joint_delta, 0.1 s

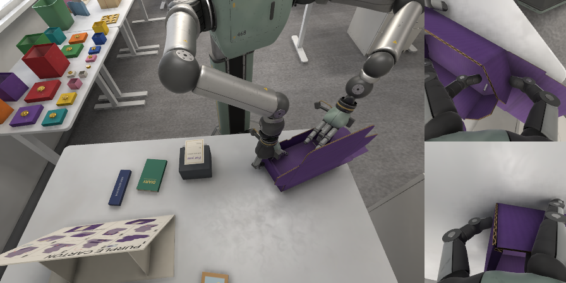R joints 98 22 -123 103 -61 -2 63, 498 -118 809, 5 -4 -100, -27 96 -5, 6, tips 0 -12 129, 23 95 136, 0 12 131, -23 98 134. L joints 82 50 -100 112 -53 -6 77, 502 131 834, 14 -39 -91, -32 85 -41, 45, tips 0 33 129, 23 -103 129, 0 -30 131, -23 -102 129. Torso joints 714. Base. Camera 844 -374 1566, -57 11 -81, 33 94 -11

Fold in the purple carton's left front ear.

R497485494493490496505494t500512492i500494505m500481486r500493505 L522449489454491547442499t500500500i500500500m500500500r500500500 T501 B500500500
